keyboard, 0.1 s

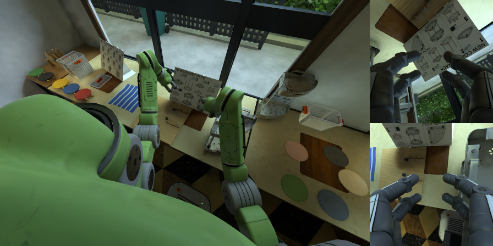R 121 508 404, -8 84 54, 91 29 -31, 36, tips 19 -26 147, 18 26 147, -18 26 147, -18 -26 147. L -78 509 594, 30 84 45, -42 -30 86, 35, tips 18 26 146, 18 -26 146, -18 -26 146, -18 26 146. Base. Camera 904, 0 85 53, 100 0 0

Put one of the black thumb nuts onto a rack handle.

R> d1 s1 L> d1 s1 x1 B 1 8 0.0
